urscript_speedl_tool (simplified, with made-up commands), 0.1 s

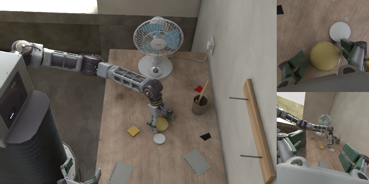R -179 1152 552, 36 7 93, 93 -1 -36, 112. L 155 1399 908, 25 93 -26, -73 0 -68, 105. Camera 1424, 2 78 63, 100 -2 0

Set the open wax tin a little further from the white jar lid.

right: speedl(in_tool([0.000, 0.000, 0.000, 0.00, 0.00, 0.00]), a=5)
right: rq_move(0)
left: speedl(in_tool([-0.001, 0.001, 0.008, 0.00, 0.00, 0.00]), a=5)
left: rq_move(16)
